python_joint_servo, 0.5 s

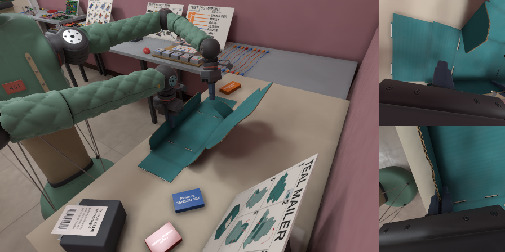R joints 96 -4 -98 90 96 -81 -9, 618 335 38, -1 0 -100, 98 21 -1, 3. L joints 52 92 -54 114 97 -66 33, 631 578 57, 28 -25 -93, 16 -94 31, 0. Torso joints 505. Base. Camera 1189 -93 586, -58 53 -62, 71 70 -6
right.servo_j([1.673, -0.071, -1.715, 1.573, 1.678, -1.410, -0.157])
right.gripper.move(0.003)
left.servo_j([0.901, 1.605, -0.950, 1.997, 1.701, -1.152, 0.573])
left.gripper.move(0.000)
torso.move(0.505)
base.move(0.000, 0.000, 0.000)

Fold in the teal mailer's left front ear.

right.servo_j([1.672, -0.074, -1.720, 1.568, 1.678, -1.413, -0.159])
right.gripper.move(0.000)
left.servo_j([0.905, 1.784, -1.073, 2.032, 2.104, -1.095, 0.321])
